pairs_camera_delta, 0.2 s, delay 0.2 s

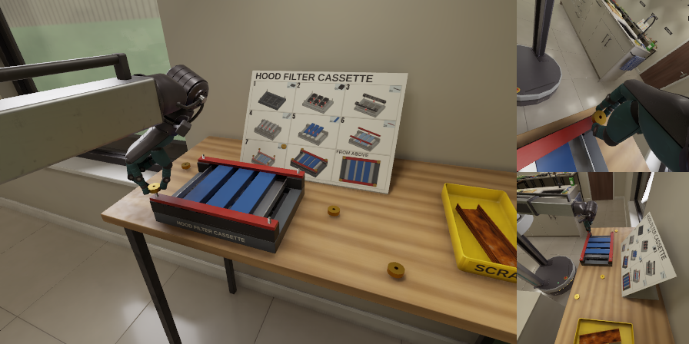R -234 30 630, 7 86 50, -97 17 -16, 20, tips 15 29 122, 24 65 123, 6 64 123, -8 29 64, -17 31 57. Base. Camera 425, -6 -86 -50

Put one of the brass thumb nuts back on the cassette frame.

position x=+1 y=+6 z=+3 rotation rx=+0.1 ry=+0.1 rz=+0.0 grip=-15 thumb thumb_x=+2 thumb_y=+9 thumb_z=-2 index index_x=-1 index_y=-6 index_z=-1 middle middle_x=+0 middle_y=-3 middle_z=-1 ring ring_x=+0 ring_y=+0 ring_z=-2 little little_x=+1 little_y=+0 little_z=+1 | base forward=+0 left=+0 turn_left=+0.0
